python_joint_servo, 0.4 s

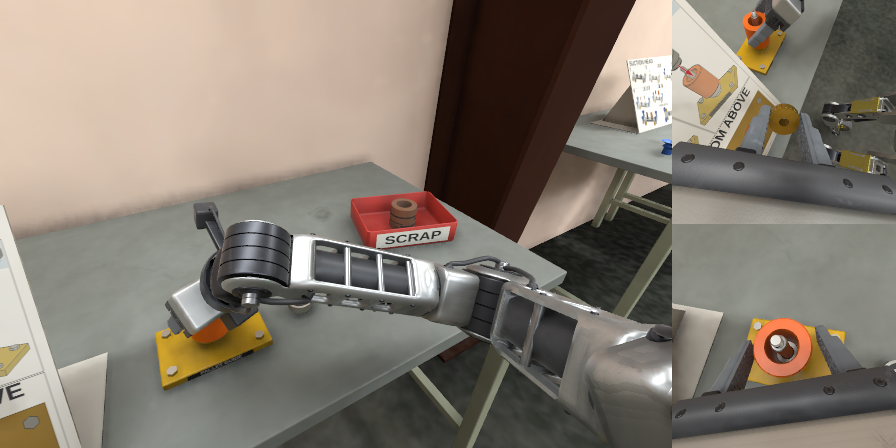R joints 52 32 -57 118 -148 85 47, 496 -68 69, 64 22 -73, 33 -94 0, 73. L joints 133 76 -125 133 119 -48 145, 350 147 172, 21 -66 -72, -98 -17 -13, 33. Torso joints 368. Base. Camera 116 -48 413, 72 -45 -53, -53 -85 0
right.servo_j([0.901, 0.552, -0.989, 2.065, -2.580, 1.478, 0.824])
right.gripper.move(0.073)
left.servo_j([2.324, 1.324, -2.174, 2.329, 2.072, -0.834, 2.525])
left.gripper.move(0.033)
torso.move(0.368)
base.move(0.000, 0.000, 0.000)

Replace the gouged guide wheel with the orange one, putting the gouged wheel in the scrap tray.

right.servo_j([0.918, 0.575, -0.963, 2.147, -2.542, 1.548, 0.848])
right.gripper.move(0.076)
left.servo_j([2.325, 1.325, -2.173, 2.330, 2.072, -0.834, 2.525])
left.gripper.move(0.000)
